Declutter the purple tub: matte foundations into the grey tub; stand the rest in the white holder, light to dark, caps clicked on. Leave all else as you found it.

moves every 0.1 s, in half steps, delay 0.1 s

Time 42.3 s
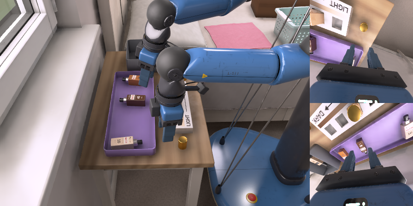C542 R485627417479597508469501405043e565568456 L502636369491600504516505401040e585575369

R464560515500472498500 L548518513491518523500
R479554507500478498500 L536514511495514519500
R486538504498484500500 L523512507498510512500
R492522503498490500500 L513506504497506507500
L506502501
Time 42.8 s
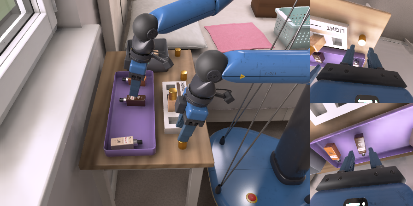C542 R477640420479598502490500400044e557564456 L512641372475597500502500400040e606575370

hold
hold
hold
hold
R500520500 L500520500
R500540500 L500540502
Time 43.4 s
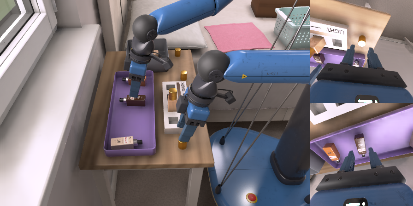C542 R477641420479598502491500400044e557564456 L513641372474597500502500400040e607575369

R500544498 L500544502
R500540498 L500542500
R502534500 L500534500
R502522500 L502522500
R502510500 L502510500
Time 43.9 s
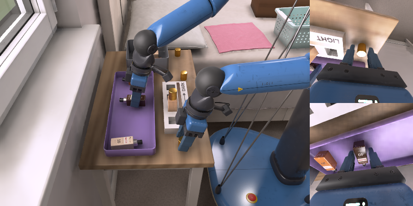C542 R477652420479598502491500400044e553561454 L513653373474597499502500400040e605575370

R500502500
hold
R500500500500502500460 L500498500500500500460
R500500500500502500460
R500498500500500500460 L500500500
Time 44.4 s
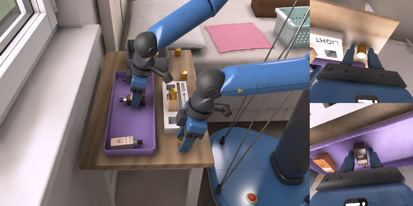C542 R477653420479598502490500400044e552560454 L513653373474597499502500400040e605575370

R500498500500500500460
hold
hold
hold
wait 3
R500492500 L500480500
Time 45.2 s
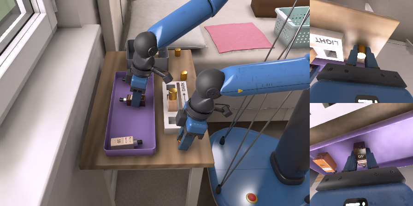C542 R477653420479598502490500400029e552560453 L513653373474597499502500400024e605575370

R500482500500498502500 L498460502502500500500
R498472498498490512500 L488448518507502491500
R498464498495482521500 L477444536512502482500
R502462502494478527500 L467444549515500478500
R508464503492476527500 L462450556515500478500
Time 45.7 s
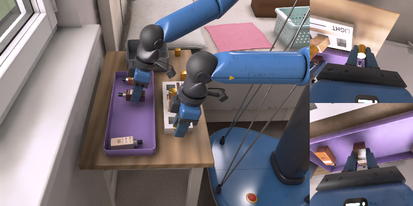C542 R476646420469595497500497400029e560565458 L509641378482598506501506400024e601576370

R515470504492476527500 L460454558517502477500
R519472505494478529500 L458454559517502477500
R523474507494478529500 L458456557515502478500
R523474507492476527500 L460456556515502478500
R523476507492476527500 L460456558517500477500
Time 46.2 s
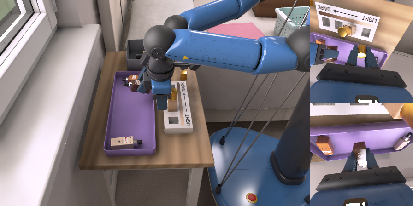C542 R481638421447583481524493403029e580574469 L497629394504598521503521402024e577574372

R525476506492478529500 L458456561517500477500
R527476506492478529500 L458456559515502478500
R527476506494476527500 L460456558515502480500
R527478504494478527500 L464460556515500480500
R523480505494480525500 L469466549515500480500
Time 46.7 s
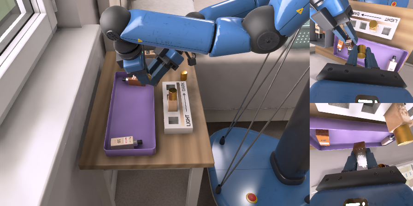C542 R489631423434565462547496412029e597576478 L486617410524590535508534406024e553564377

R519486503495482519500 L481478537512500484500
R512490502496488515500 L494492525509500491500
R506492501497494508500 L500500512505500495500
L501500504
R502498500 L502502500
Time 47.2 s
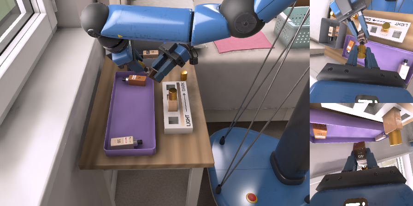C542 R492628424431553451557500418029e604575481 L482613418534584543512541410024e541556379

L502502500
hold
R500500500
hold
R500498500500500502500
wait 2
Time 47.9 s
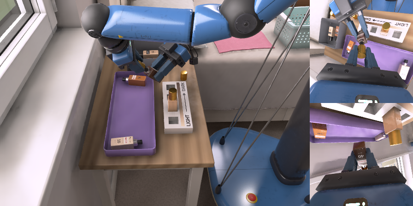C542 R492628424430553451557500418029e605575481 L483613418534584543512541410024e541556379

L509512507
L518524512
L518524512
L514516510
L511512508
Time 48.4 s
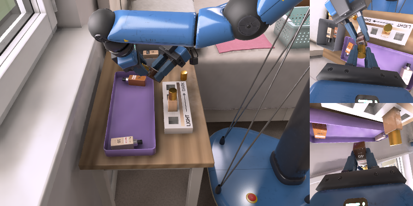C542 R492628424430553451557500418029e605575481 L486618420534584542512541410024e543558380

L511512506
L509510505
L507508505
hold
hold
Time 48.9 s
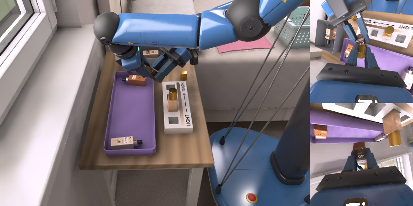C542 R493628424430553452557500418029e605575481 L488620421534584542512541409024e545559381

L500498500
L495494497
L495494497
hold
hold
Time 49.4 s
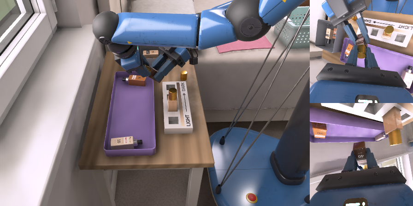C542 R492628424430553451558501418029e604575481 L487619421534584542512541409024e545559380

R502500502500500500517
hold
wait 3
R500500500
R502500502
R518498510
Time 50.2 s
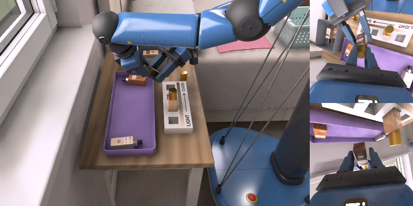C542 R492628424430553451557501418046e605575481 L487619421534584542512541410024e545559380

R536496525500502498500 L502500502500502500500
R549496547503508490500 L509500505497508510500
R556496567505516481500 L515502508493516521500
R546496582507520477500 L524504515491520523500
R533498592508520475500 L531504520494520525500
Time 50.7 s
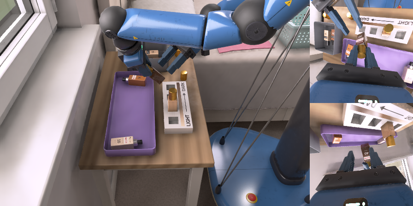C542 R504627437433561459550497414046e616573484 L489620422528589537500538408024e549561381

R524500598508520473500 L533504521494520525500
R520502598508520475500 L531504522494520525500
R520504598508520475500 L531504522494520525500
R520504598508520475500 L531504522494520525500
R520506598508520475500 L531504522492520525500
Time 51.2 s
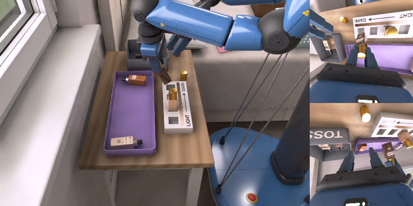C542 R510627463444579475532494406046e623572479 L498621428511596526473528408024e564569383

R520510600510522472500 L532504524492520525500
R520518598510522472500 L532506524494520525500
R521528592510520474500 L529508520494520525500
R520540580508520475500 L525512517493520523500
R516546566508518475500 L518516514493518523500
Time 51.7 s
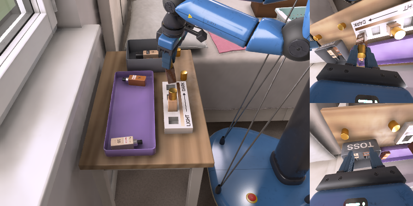C542 R516633489462592492512496401046e616573472 L506623434491598518451511414024e578573381

R513540549507514481500 L509518507495514519500
R509528533506510487500 L502516502496510513500
R505514518503506492500 L500510500
R501506506 L498502498500502502500
R500502502 L500500498
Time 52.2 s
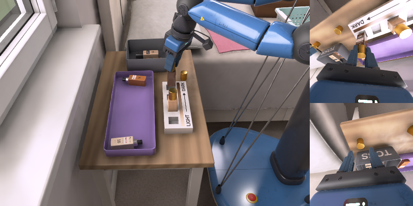C542 R518641499474597499502500400046e608575473 L508627436480597515441501419024e584574379

hold
hold
hold
L500508500498498500500
L500518500498496500500
L500520500500496500500
